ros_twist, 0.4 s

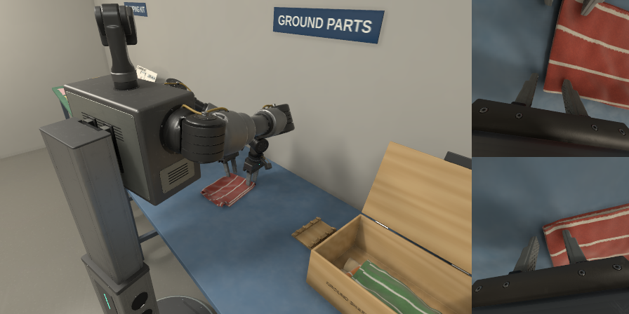R 563 -59 24, -5 12 -99, -100 -1 5, 42. L 562 63 25, -5 -26 -97, -100 0 5, 42. Base. Camera -370 -711 803, 68 54 -49, 62 -79 -1

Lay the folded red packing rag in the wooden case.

right_twist: {linear: {x: -0.001, y: 0.000, z: 0.023}, angular: {x: 0.00, y: 0.00, z: 0.00}}
right_gripper: {position: 0.042}
left_twist: {linear: {x: 0.001, y: 0.018, z: 0.057}, angular: {x: 0.00, y: 0.00, z: 0.00}}
left_gripper: {position: 0.042}
cmd_vel: {linear: {x: 0.000, y: 0.000}, angular: {z: 0.000}}
